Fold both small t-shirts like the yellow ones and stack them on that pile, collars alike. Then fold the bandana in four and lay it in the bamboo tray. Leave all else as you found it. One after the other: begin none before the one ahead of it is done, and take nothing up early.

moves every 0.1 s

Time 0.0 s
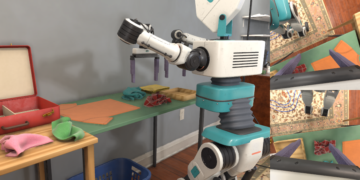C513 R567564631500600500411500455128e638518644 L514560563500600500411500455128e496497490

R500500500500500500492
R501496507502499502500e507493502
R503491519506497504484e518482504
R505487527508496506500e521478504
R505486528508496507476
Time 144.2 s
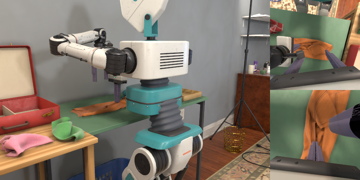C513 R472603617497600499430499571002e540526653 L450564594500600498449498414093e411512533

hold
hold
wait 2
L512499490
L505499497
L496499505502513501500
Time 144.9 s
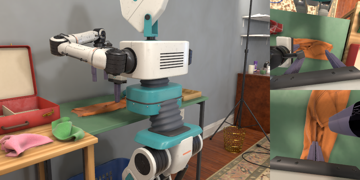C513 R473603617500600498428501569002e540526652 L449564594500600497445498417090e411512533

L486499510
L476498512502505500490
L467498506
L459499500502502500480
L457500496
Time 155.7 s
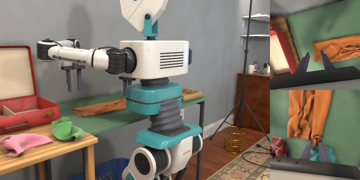C513 R487605653499600499432500574030e562529658 L412578587500600500579500561048e403517513

hold
hold
hold
R500500500500500500492
hold
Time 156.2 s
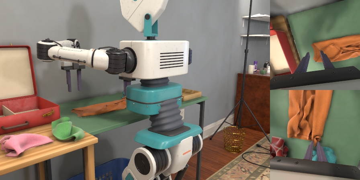C513 R487605653500600500432500574015e562529658 L412579587500600500579500561048e403517513

R500500500500500500493
hold
hold
hold
R500500500500500500495
hold
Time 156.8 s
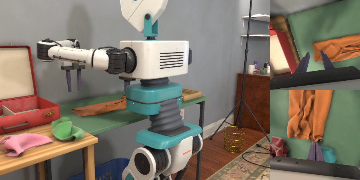C513 R487605653500600500432500574002e562529658 L412579587500600500579500561048e403517513

hold
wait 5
R503499498504500504500
R507497495509500507500
R510497493511500509500
R509499492510499509500
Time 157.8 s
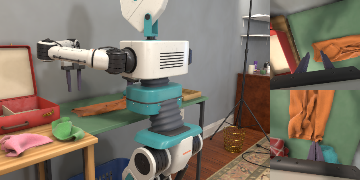C513 R490604651489599513433483572002e569529658 L412578587500600500579500561048e403517513

R510503491510499509500
R512506490510500509500
R511507490510500509500
R509506491509500509515
R506503494505500506506e510502498
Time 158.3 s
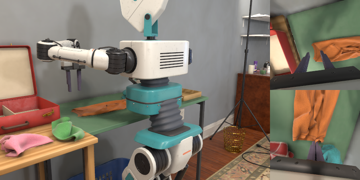C513 R496607645473592529437460567002e580532657 L412579587500600500579500561048e403517513

R503501497501500502511
R501499499
R501499498500500499518
R501498498
R502498497
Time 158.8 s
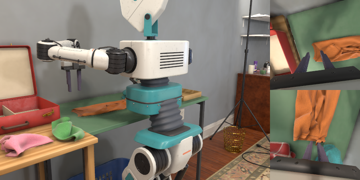C513 R496606644472591530438459567020e581531657 L412579587500600500579500561048e403517513

R506497494
R509496491499499500505
R506493491499495497500
R501490494498490493505
R497486494497487492500
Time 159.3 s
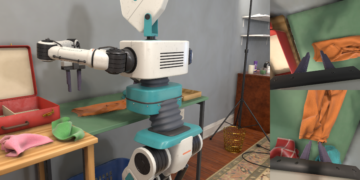C513 R499602640475594525429465561030e582529657 L412579587500600500579500561048e403517513

R495483493497486492505
R493480491497487492500
R491478490497487492506
R489478489498487492500
R489480489498487492505
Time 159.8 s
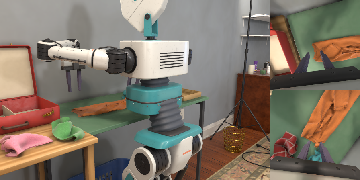C513 R494591635485598515411479541046e573522658 L412579587500600500579500561048e403517513

R490483488497487492500e476486499
R490486488497487493500e477487498
R490489488498486495500
R490492489499484497500
R489493488499484498500
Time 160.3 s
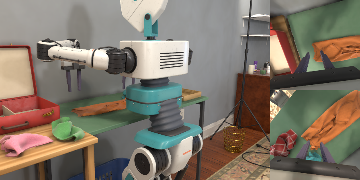C513 R489585629491599509402490519046e562517657 L412578587500600500579500561048e403517513

R489493487499484498500
R489493487499484497500
R488494487499484497500
R488495485499484498500
R488495485499484498500
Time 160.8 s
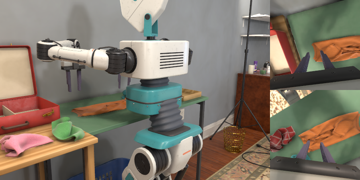C513 R482581621494600504401495485046e552515655 L412579587500600500579500561048e403517513

R487495485499484497500
R486496484499484497500
R486497483499484498500
R486497483499484498500
R485498483499484498500
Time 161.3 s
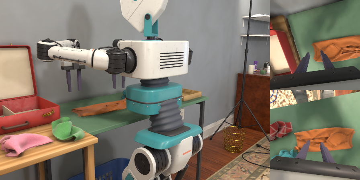C513 R474579612499600501410499456046e540515652 L412578587500600500579500561048e403517513

R486499483499485498500
R492500489499490499500
hold
hold
hold
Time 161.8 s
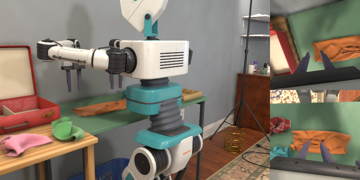C513 R471579608500600500416500445046e534515649 L412578588500600500579500561048e403517513

R499500500
L500500501
L500500502 B500500502
R499500499 L501500502 B499500505
R498500498500499500500 L501500503 B499500508
R497500497 L501500505500501500500 B499500510
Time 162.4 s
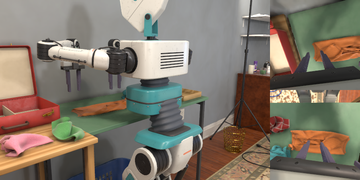C513 R469579606500600500418500443046e532515649 L411578586500600500578500563048e404517512

R497500498500499500500 L502500507500502500500 B499500512
R497500498 L503500509500502500500 B499500514
R498500498500499500500 L503500511500502500500 B498500516
R498500498 L504500513500503500500 B498500518
R498500498500499500500 L505500514500503501500 B498500519
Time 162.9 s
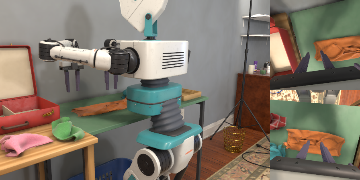C513 R464579601500600500422500437046e525515647 L410578584500600500577500564048e407517510

R498500498 L505500516500504501500 B498500521
R498500498 L505500517500504500500 B498500522
R498500498500499500500 L506500518501504500500 B497500522
L506500519501504500500 B497500523
L507500520500504500500 B498500523
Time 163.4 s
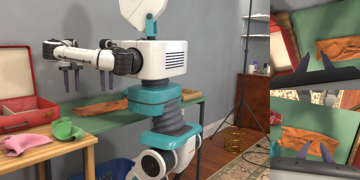C513 R459579593500600500429500430046e515515644 L410578583500600500576500564048e412517508

L507500521500504500500 B498500523
L506500521500504500500 B498500523
L506499520501504500500 B497500522
L507500520501505500500 B497500521
R501500501 L507500520500505500500 B498500520
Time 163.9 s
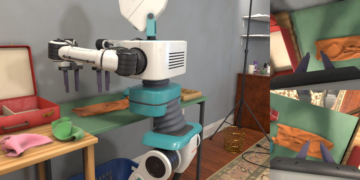C513 R455579585500600500435500424046e506515641 L410579583500600500577500564048e418517508

L506500519500504501500 B498500519
R501500502500501500500 L506500518500504501500 B498500517
R502500502 L506500516500504500500 B499500515
R502500503500501500500 L506500516500503500500 B499500513
R501500503 L505501514501503500500 B499500511
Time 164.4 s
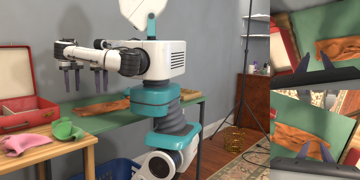C513 R453579581500600500438500421046e500515639 L410579584500600499577500564048e423517511

R502500503500501500500 L504500512 B499500508
R502500503500501500500e503496502 L503499510500502500500 B499500506
R501500503500501500500 L503500508
R502500503500501500500 L503500505500501500500 B500500501
R502500503500501500500 L502500504
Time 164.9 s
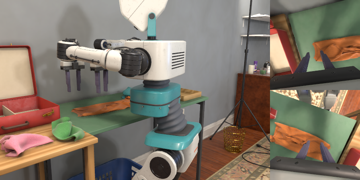C513 R453579582500600500438500421046e500514640 L412578586500600500578500562048e426517513

R501500502 L501500503500501500500
L501500502
R501500500500501500500
hold
hold
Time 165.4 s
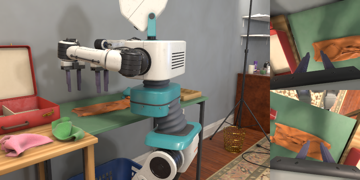C513 R454579582500600500437500422046e501514640 L412578587500600500579500562048e426517514

R510500511500506500496 L495498494500501500495
R521500522500512500493 L491496487500502500492
R524499526500514500500 L490495485500502500500
R521499524500514500495 L492496486500503500500
R515499519500514500500 L493497488500503500500
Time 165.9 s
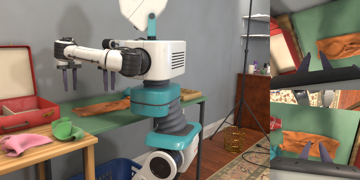C513 R464579593499600500422499438036e511514649 L408577581500600500581500558040e424516508

R510500515500514499500 L495498490500504500496
R505500512500515499500 L498499491500509501500
R501500509500517499500 L500499492500515501500
R498500509500518500500 L501499493500518501500
R497500509500518500500 L501500493500519501500
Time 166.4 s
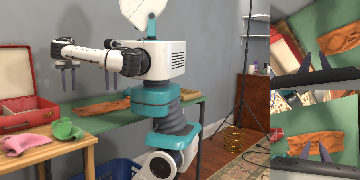C513 R465579599500600500406500465036e517514653 L407576576498600500593501537036e422516503

R496500510500518500500 L501501493500519501500
R495500511500518500500e504495501 L502500493500518501500
R494500511500519500500e503497501 L503500493500518501500
R494500511500518500500e502500501 L503500493500519501500
R493501512500518500500e502500501 L503500492500519501500
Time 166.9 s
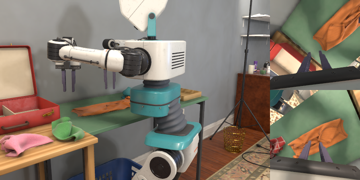C513 R462579605500600500400500500036e519514654 L408576572496600502600504502036e421516498

R492500512500518500500 L503500493500518501500
R492499511501518500500 L503500493500518501500
R492500511501518500500 L504500493500519501500
R492500511500518501500 L504500493500518501500
R492500511500518501500 L504500493500518501500
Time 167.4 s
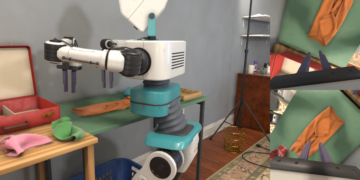C513 R458578611500600500406500534036e519513654 L410576569495600504594506468036e419517492

R492500511500518500500 L504500493500519501500
R492500510500518500500 L504500494500519501500
R493501509500518500500 L504500494500518501500
R493500508500518500500 L504500495500518501500
R493500507501518500500 L504500495500518501500
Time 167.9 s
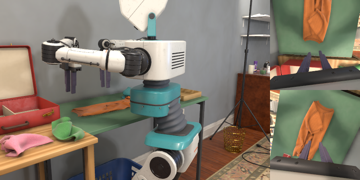C513 R453579616500600500423501564036e519514654 L412576565494600506577509437036e419518487

R494500507501518500500 L504501495499518501500
R494500506500518501500 L505501496499519502500
R493500504500518501500e498496498 L505501497499518502500
R491501503500518500500e495495496 L505501497499518502500
R490501501500518500500 L505502497499518502500
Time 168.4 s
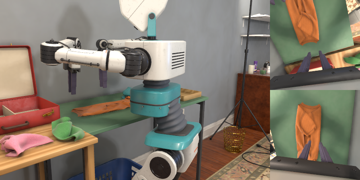C513 R449579619500600500450500587036e517512652 L415576563492599507550510414036e419518484

R488501499500518500500 L506503497499518503500
R487501499500518500500 L507503498499518503500
R486502497500518500500 L507504498499518502500
R485503496501518501500 L507505498499517502500
R484503495501518501500 L507505499499517503500
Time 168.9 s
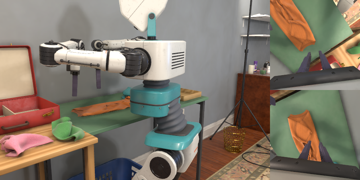C513 R442580617500600500483500598036e511512649 L419579562490599508518510402036e418519482

R483503494500518500500 L507505499499518503500
R483503493500518500500 L507506499499518502500
R483504492500518501500 L507507499499518502500e500500497
R482504491500518501500 L507507500499518503500
R482504491500518500500 L507507501499518503500
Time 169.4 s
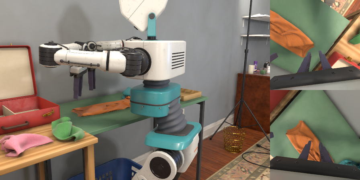C513 R433582614500600500514500599036e503513642 L422582562488599510486508401036e418520481

R482505490500518500500 L507508501499518502500
R482505489500518501500 L506508501499518502500
R483505489501518501500 L505508501499518502500
R484506489501518500500 L505509501499518502500
R485506488500518500500 L504509502500518503500
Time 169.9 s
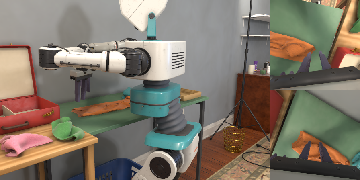C513 R423585607501600500550500586036e494514633 L426587563487598513450505414036e418522481

R486506488500517501500 L504509502500517503500
R486508487501512501500 L503510502499512502500
R486512486501507501500 L502512503499507501500
R485516485501506502500 L501515503500505501500
R485519485501506502500 L501516503500506501500
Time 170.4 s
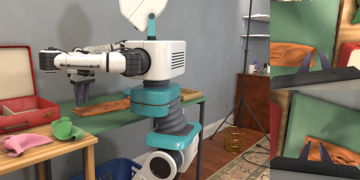C513 R415591600499600501566500575036e487518624 L427594564487598515434502425036e418525481

R486522484501505501500 L500518504500506501500
R485524483501505501500 L499519505500505502500
R485525482501506501500 L499520505500505502500
R486524482500505502500 L499519505500505501500
R492516489500503502500 L500512503
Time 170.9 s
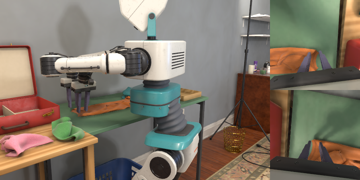C513 R408604590498600502573500568036e481526611 L427604566486598515427500432036e418530483

L500504501500501500500
R500499500
R500499500500500500500
hold
hold
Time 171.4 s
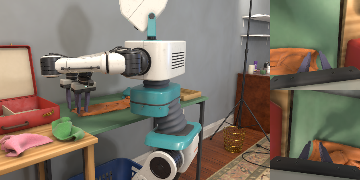C513 R408605590498600502573500568036e481527610 L426604567486598515427500432036e418531484

R500505501 L499504500
R499510502 L499510499
R499513502 L498512499
R500512501 L498511499
R500507500 L499507499
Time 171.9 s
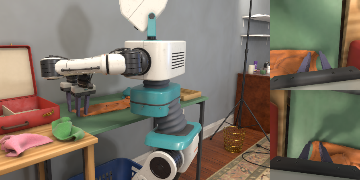C513 R407609591498600502573500568036e480530609 L426609566486598515427500432036e418533483

hold
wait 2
R500502500 L500501501
R500503500 L500503501
R500504501 L500504500
R500504500 L500504500
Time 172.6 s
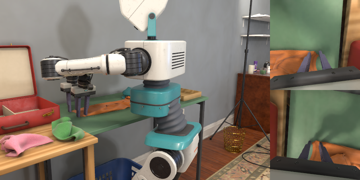C513 R407610591497600502573500568036e480530609 L426610566486598516427500432036e418534483

R500504500
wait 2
L499504500
hold
R500505500500500500495 L500504500499500501495
R500505501
R501504502500500500490 L501504501499500500490
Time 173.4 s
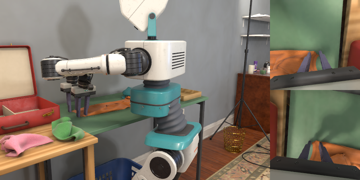C513 R407610591498600503573500568036e480531609 L426610566485598516427500432035e418534484

R502504502 L502504502
R501504502499500500493 L501504501499500500495
R502505502 L502504502
R502505502500500500495 L501504501500500500495
R502504502 L501504501
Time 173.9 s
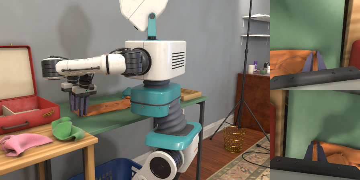C513 R408610592498600503573500568014e481530611 L427610568486598516426500432016e418534485

R502505502499500500496 L501504501499499500493
R502505502 L502504502
R502505502500500500497 L502504501499500500497
R503505503 L502504501
R502504502500500499495 L502505501
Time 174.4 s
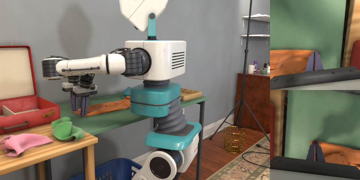C513 R409610592497600503573500568004e482530613 L428610568485598515427500432004e418534486

R503504503 L502505502
R502505502 L503504502
hold
hold
L501505500
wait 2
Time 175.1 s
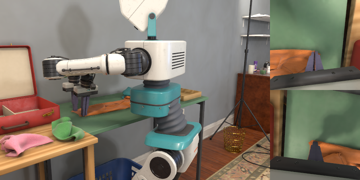C513 R410610593498600503573500568000e482530613 L428610569485598515427499432004e418534487

R499497500500500500500
R499494499
R499493498
R499493498500499499514
R498495498
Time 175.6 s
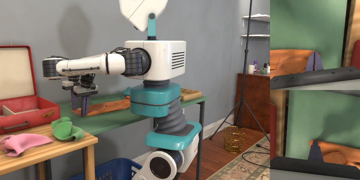C513 R409607592498600503573499568000e482528613 L428610569485598515427499432004e418534487

R497498498502500498527
R498500499503501497500
R498500498503500497515
R499500499503500497500
R499501500502500497500
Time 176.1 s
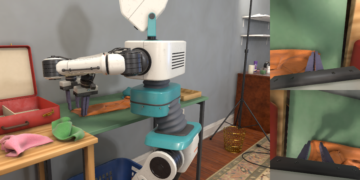C513 R408606591503600507573493568040e479529604 L428610569485598515427499432004e418534487

R499503500
R499504500501500500500
R500507500
R500509500
hold
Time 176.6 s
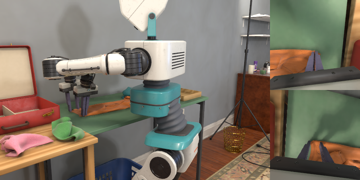C513 R409609591504600509573491568040e478531601 L428610569485598515427499432004e418534487

R499502500
hold
R500501500
hold
hold
